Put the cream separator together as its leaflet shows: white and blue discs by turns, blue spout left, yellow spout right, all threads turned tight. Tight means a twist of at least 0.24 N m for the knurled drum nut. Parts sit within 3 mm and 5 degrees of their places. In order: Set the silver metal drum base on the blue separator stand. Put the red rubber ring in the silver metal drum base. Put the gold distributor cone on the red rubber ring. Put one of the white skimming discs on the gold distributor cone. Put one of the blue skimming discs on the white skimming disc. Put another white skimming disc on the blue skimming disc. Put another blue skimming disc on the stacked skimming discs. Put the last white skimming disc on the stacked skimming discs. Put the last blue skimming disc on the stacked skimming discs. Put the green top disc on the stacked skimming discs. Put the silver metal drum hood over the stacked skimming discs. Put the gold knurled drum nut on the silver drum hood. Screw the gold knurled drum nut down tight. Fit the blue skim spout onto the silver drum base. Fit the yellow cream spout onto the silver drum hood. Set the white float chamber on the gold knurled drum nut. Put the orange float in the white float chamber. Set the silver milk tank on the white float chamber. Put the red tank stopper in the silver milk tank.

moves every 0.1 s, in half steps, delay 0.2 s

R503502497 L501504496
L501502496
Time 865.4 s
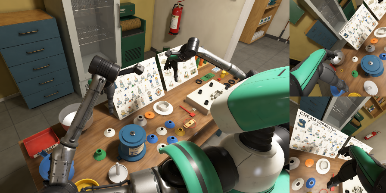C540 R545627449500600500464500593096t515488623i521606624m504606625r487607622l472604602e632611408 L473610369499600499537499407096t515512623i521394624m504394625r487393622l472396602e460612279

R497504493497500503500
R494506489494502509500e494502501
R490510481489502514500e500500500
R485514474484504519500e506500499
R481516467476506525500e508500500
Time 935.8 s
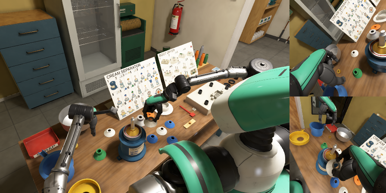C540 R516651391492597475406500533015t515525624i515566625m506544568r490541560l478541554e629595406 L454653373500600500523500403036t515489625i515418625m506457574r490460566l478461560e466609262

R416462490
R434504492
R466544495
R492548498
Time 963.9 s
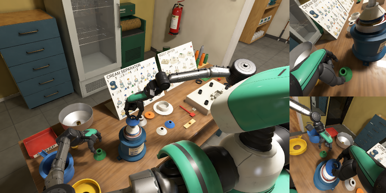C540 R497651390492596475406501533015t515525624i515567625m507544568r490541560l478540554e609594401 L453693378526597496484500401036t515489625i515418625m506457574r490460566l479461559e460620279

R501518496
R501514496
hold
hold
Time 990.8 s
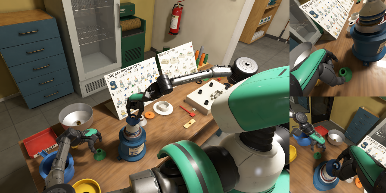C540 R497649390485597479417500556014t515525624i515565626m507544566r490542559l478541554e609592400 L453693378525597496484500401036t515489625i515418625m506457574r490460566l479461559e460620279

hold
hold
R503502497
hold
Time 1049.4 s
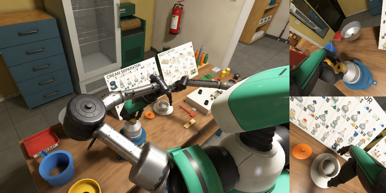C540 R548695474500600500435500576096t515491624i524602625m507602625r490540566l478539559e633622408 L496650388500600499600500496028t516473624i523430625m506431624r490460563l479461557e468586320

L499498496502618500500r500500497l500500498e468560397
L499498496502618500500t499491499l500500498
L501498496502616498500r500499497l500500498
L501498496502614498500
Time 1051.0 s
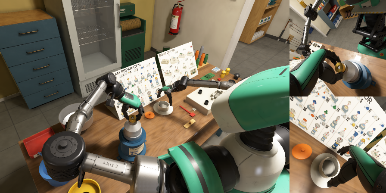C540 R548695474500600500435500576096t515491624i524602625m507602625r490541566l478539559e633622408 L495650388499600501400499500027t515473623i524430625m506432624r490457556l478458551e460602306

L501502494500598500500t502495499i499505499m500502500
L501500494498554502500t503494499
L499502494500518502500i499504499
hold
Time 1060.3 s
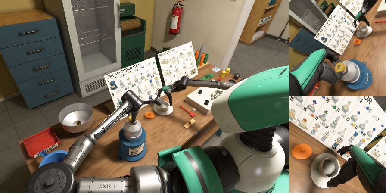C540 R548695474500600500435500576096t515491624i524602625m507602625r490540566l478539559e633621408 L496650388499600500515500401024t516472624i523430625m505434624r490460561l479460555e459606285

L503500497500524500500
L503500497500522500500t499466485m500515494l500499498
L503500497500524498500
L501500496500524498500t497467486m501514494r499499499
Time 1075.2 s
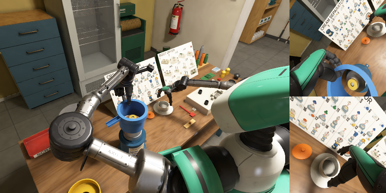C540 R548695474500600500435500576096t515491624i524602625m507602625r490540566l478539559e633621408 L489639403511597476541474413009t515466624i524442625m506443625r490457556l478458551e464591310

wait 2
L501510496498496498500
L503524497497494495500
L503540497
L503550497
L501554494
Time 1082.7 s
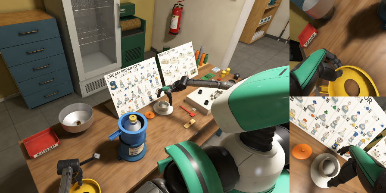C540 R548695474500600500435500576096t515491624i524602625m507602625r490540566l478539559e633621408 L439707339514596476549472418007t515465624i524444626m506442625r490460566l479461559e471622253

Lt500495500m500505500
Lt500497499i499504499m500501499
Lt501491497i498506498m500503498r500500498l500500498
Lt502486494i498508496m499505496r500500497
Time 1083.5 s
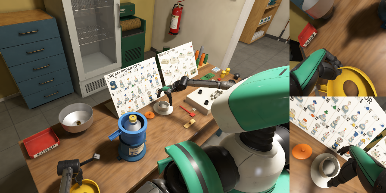C540 R548695474500600500435500576096t515491624i524602625m507602625r490540566l478539559e633621408 L439707339514596476549472418000t515461624i524449626m506447624r490460563l479461557e471623253

L502452498500512500500r500500497l500500498
L506442501500524500500
L509440504500534500500i498509497r500499497l500499498
L515442505500538498500
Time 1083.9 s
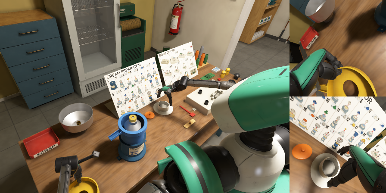C540 R548695474500600500435500576096t515491624i524602625m507602625r490540566l478539559e633621408 L440700339512596476545473415000t514461624i523449626m505447625r490460559l479460554e473623251

L519444508498540498500
L523444509498540500500r500499499l500499499e482500525
L524444511500540500500
L528448512500540500500
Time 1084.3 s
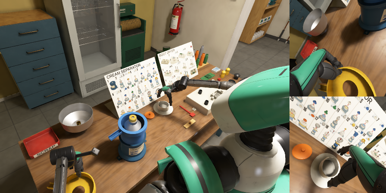C540 R548695474500600500435500576096t515491624i524602625m507602625r490540566l478539559e633621408 L442688341506596473521472406000t514462624i524450626m505448625r490459557l479459552e474622250

L532450513498540500500r499499499l500499499
L533452516498540498500
L535452516500540498500
L537454518500540500500
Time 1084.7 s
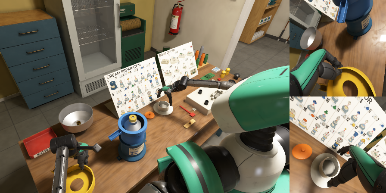C540 R548695474500600500435500576096t515491624i524602625m507602625r490540566l478539559e633621408 L448677344497596472494472404000t514462624i524450626m505448625r490458556l478458551e473623251

L539456517500540500500
L539458519500540500500
L539458519500540498500
L543460520498540498500
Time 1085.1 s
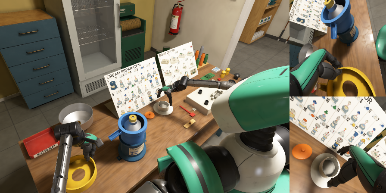C540 R548695474500600500435500576096t515491624i524602625m507602625r490540566l478539559e632621408 L454668348490596474467472410000t514462624i524450626m505448625r490458556l478458551e470621255

L543460520498540500500
L545462520500540500500
L545464520500540500500
L545466520500538500500
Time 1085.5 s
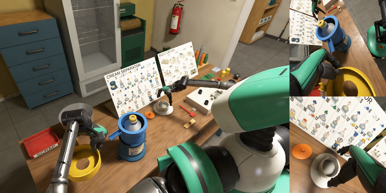C540 R548695474500600500435500576096t515491624i524602625m507602625r490541566l478539559e632621408 L462660352483596478444472422000t514462624i524450626m505448625r490458556l478458551e467619261

L545466520500538500500
L547466521500540498500
L547466521498540498500
L546468523500540500500
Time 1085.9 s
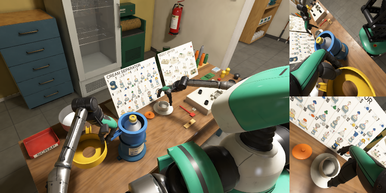C540 R548695474500600500435500576096t515491624i524602625m507602625r490540566l478539559e632621408 L471653357478596483425472441000t514462624i524450625m505448625r490458556l478458551e463616268

L546470523500540500500
L548472523500540500500
L549472521500540500500t503484494m500505498r500499500
L550474523500540500500e494466572
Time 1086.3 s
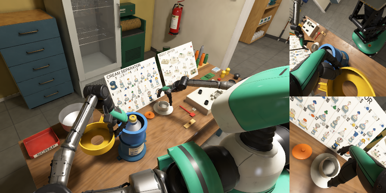C540 R548695474500600500435500576096t515491624i524602625m507602625r490540566l478539559e632621408 L480646362474596490411472464000t514462624i524451625m505448625r490458556l478458551e460611277

L551476521500540498500e498464575
L550476523500540500500e500462576
L550480523500540500500
L552480526500540500500
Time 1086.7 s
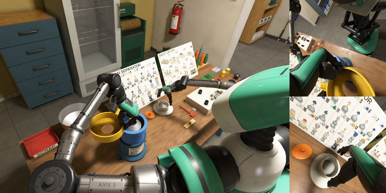C540 R548695474500600500435500576096t515491624i524602625m507602625r490540566l478539559e632621408 L490641368473596498404472491000t514462624i524451625m506447625r490457556l478458551e459606288

L552482524500540498500
L552486522500540500500
L552492524500540500500
L554502524500540500500
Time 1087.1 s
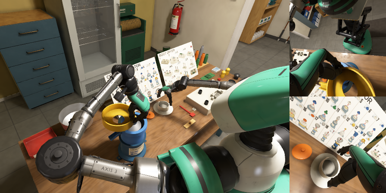C540 R548695474500600500435500576096t515491624i524602625m507602625r490540566l478539559e633621408 L500637373473596505406472518000t514462624i524451625m506447625r490457556l478458551e459600300

L550512523500538500500
L535532516502532500500e516496557
L519546506502524498500e509504535
L506536499
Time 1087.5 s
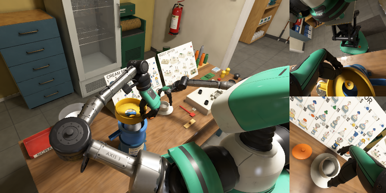C540 R548695474500600500435500576096t515491624i524602625m507602625r490540566l478539559e633621408 L510637379475596512414472543000t514462624i524451625m506447625r490457556l478458551e462597312

L501516496500504500500
hold
L503500497
hold
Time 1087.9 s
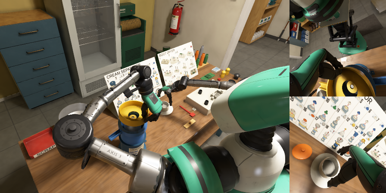C540 R547695474500600500435500576096t515491624i524602625m507602625r490540566l478539559e633621408 L511643380476596514417472549000t514462624i524451625m506447625r490457556l478458551e463598315

L503498497502492498500
L504498493507478497500
L502508492507474497500
L502526492t504484494
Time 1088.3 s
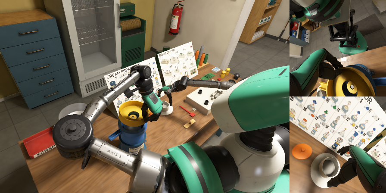C540 R548695474500600500435500576096t515491624i524602625m507602625r490540566l478539559e633621408 L511643380476596514416473546000t514462624i524451625m506447625r490457556l478458551e463598315

L501536496
L502536498
L500528498
L501522496
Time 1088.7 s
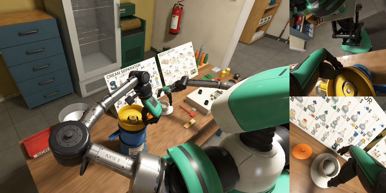C540 R548695474500600500435500576096t515491624i524602625m507602625r490540566l478539559e633621408 L511648379476596514411472537000t514462624i524450626m506447625r490457556l478458551e461600312

L501516496
L501512496
hold
hold
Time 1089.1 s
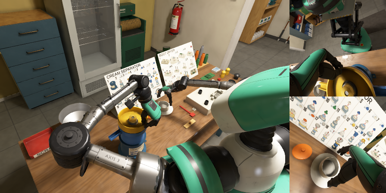C540 R548695474500600500435500576096t515491624i524602625m507602625r490540566l478539559e633621408 L511652379476596514411472537000t514462624i524450626m506447625r490457556l478458551e461602312

hold
R501524494 Lt502492498i499504499m500503499
R502546492 Lt499500500i500499500m500501500
R504558493 Lt500501500m500499500
R503548495 Lt500501500i500497501m500498500
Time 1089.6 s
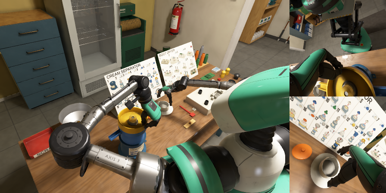C540 R547696474500600500435500576096t515491624i524602625m507602625r490540566l478539559e632622408 L511652379476596514411472537000t514462624i524450626m506447625r490457556l478458551e461602312

R503532495 Lt501501499m500497500
R502516492 L503498497t501501499i501492502m500496500
R504504493 L503482497t501507499i500487500m500491500r500502503l501502502
L501462496t501511500i500484500m500488500r500503504l500501502
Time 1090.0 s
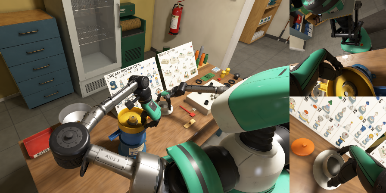C540 R548706474500600499435501576096t515491624i524602625m507602625r490540566l478539559e630628407 L511652379476596514411472537002t514465625i524449626m506446625r490457556l478458551e461602312

L498442500500494498500i499492498r500502507l500501504e509478514
L494436501499488496500t500504500i500493499m501495500l500501503
L474444507496478491500i500497499r500500504l501502504
L453462510494470489500t500499500r500500502l501501503
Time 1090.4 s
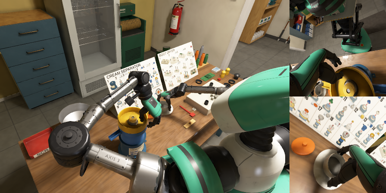C540 R548707474500600500435501576096t515491624i524602625m507602625r490540566l478539559e630628407 L511646379476596514411473536025t515474624i523435626m506434625r490460560l478459553e461600311

L437480515495462487500r500500502l501501503
L431492515497462485500r500500502
L431500515499462485500l500500502
L431504513499462485500
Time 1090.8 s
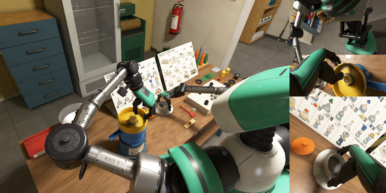C540 R548707474500600500435500576096t515491624i524602625m507602625r490540566l478539559e630628407 L504637381482598507404481519027t515474624i523432625m507433625r490460565l479461558e461599308

L433508514499462487500
L431510513501462488500e498508498
L431514513503462486500e497508497
L431514513505462487500e498508500
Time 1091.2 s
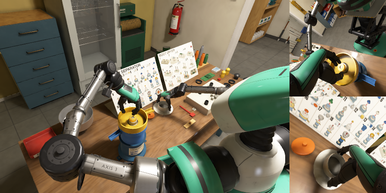C540 R548707474500600500435500576096t515491624i524602625m507602625r490540566l478539559e630628407 L490637385491600502401491493027t515474624i523432625m507433625r490460566l479461560e459603302

L432518511505462487500e498512502
L434516512505462487500
L434520512505462487500
L436520512507462487500
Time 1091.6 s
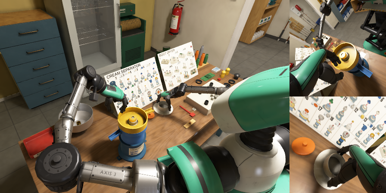C540 R548707474500600500435500576096t515491624i524602625m507602625r490540566l478539559e630628407 L476640388501600503406501467027t515474624i523432625m507433625r490460566l479461560e459605298

L436522510508462490500
L436524510508462490500
L437526508510462490500
L439526509510462490500
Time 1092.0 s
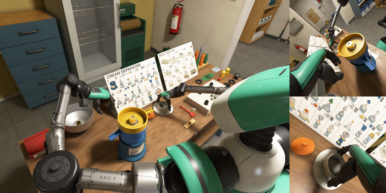C540 R548707474500600500435500576096t515491624i524602625m507602625r490540566l478539559e630628407 L463644391509599508418512444027t515474624i523432625m507433625r490460566l479461560e458608294

L439528509510462490500
L441528509512464490500
L439530509514462493500
L441532507514462493500
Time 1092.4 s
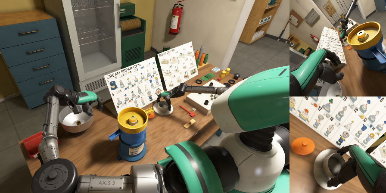C540 R548707474500600500435500576096t515491624i524602625m507602625r490540566l478539559e630628407 L451649394513598517437522426027t515474624i523432625m507432625r490460566l479461560e458611290

L443534508514462493500
L445536508513462495500
L445538508515462497500
L449540507515462497500
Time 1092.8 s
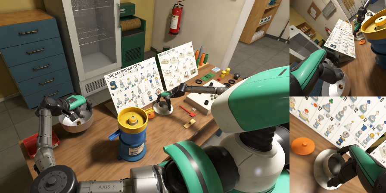C540 R548707474500600500435500576096t515491624i524602625m507602625r490540566l478539559e630628407 L438655397513595529459532414027t515474624i523432625m507432625r490460566l479461560e458614287

L452544506515462497500
L456548507515462497500
L459552507516462500500
L466554507516462500500
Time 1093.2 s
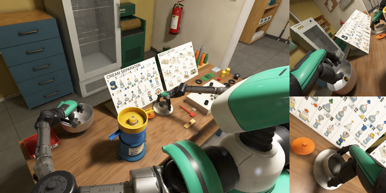C540 R548707474500600500435500576096t515491624i524602625m507602625r490540566l478539559e630628407 L427663400507591541484541410027t515474624i523432625m507432625r490460566l479461560e459616284

L479550502512468501500
L490544500510476502500
L497540497508480502500
L498540491506482499500
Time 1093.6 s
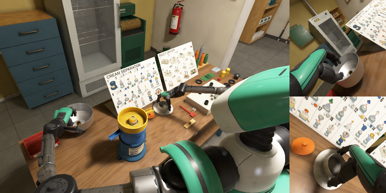C540 R548707474500600500435500576096t515491624i524602625m507602625r490540566l478539559e630628407 L419673402496586550507550414027t515474624i523432625m507432625r490460566l479461560e459619284

L500526490
hold
hold
hold
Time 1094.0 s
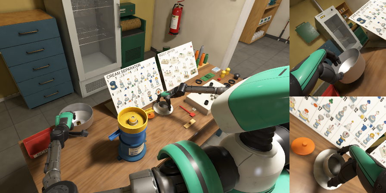C540 R548707474500600500435500576096t515491624i524602625m507602625r490540566l478539559e630628407 L418679402489585552514553417027t515474624i523432625m507432625r490460566l479461560e460624282

hold
hold
L503502495
hold
hold
L503504495
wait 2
R503502495t500507501i500494501m500496500
Rt500513501i500489501m500490500
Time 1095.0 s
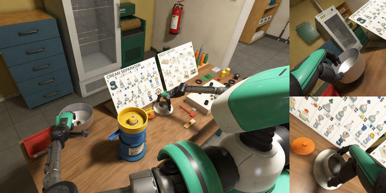C540 R548707474500600500435500576096t515491624i524602625m507602625r490540566l478539559e630628407 L418679402489584552515553417027t515474624i523432625m507432625r490460566l479461560e460624282

R502502492t500514500i500487500m500488500
Rt500511500i500490500m500488500
Rt501500500i500501500m499500500
Rt501507501i499500501m499500500r500500499
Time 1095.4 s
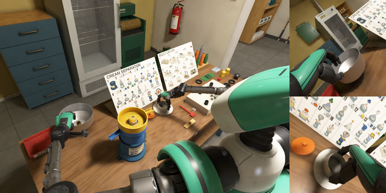C540 R548708474500600500435500576075t515502624i524592625m506592625r490540566l478539559e629628407 L418679402489584552515553417027t515474624i523432625m507432625r490460566l479461560e460624282

Rt501513501i499497501m500498500r500500497l501500498
Rt500515501i499493501m501494500
Rr500500497l501501497
R503500495t499513500i500491500m500492500r500500497
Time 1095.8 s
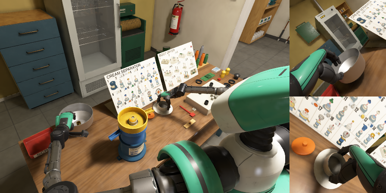C540 R547708474500600500435500576074t516504625i524593626m506593625r490541564l479539558e629628407 L418679402489584552515553417027t515474624i523432625m507432625r490460566l479461560e460624282

Rl500500498
Rr500500497l500500498 L503502495
hold
R504498493i499493501m500494500r500501497l500501498
R504494493
